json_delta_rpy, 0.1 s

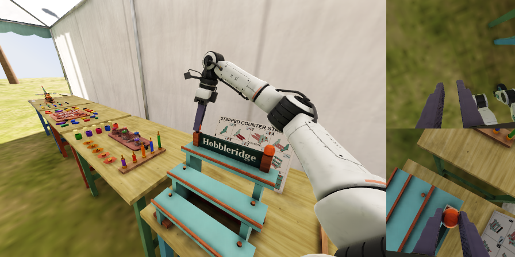R 558 -438 337, 18 11 -98, 53 -85 0, 30. L 551 299 352, 0 1 -100, -4 -100 -1, 23. Base. Head -40 23. Camera 140 -60 565, 70 -59 -39, -65 -76 0

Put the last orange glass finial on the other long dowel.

{"right": {"position": {"x": -0.2, "y": -0.2, "z": -4.6}, "grip": 0.19}}
